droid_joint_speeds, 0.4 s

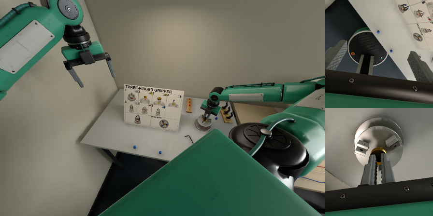R joints 69 100 -100 115 80 -61 -89, 337 -574 98, 0 0 -100, -96 -28 0, 9. L joints 95 5 -66 79 91 -115 75, 579 -51 469, 0 0 -100, 0 -100 0, 110. Torso joints 716. Base. Camera 120 -49 706, 56 -38 -73, -57 -82 0

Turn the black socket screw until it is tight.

[0.12, 0.00, -0.11, 0.01, -0.04, -0.01, 2.24, 1.00, 0.00, 0.00, 0.00, 0.00, 0.00, 0.00, 0.00, 0.00, -0.001, 0.000, 0.000, 0.000]
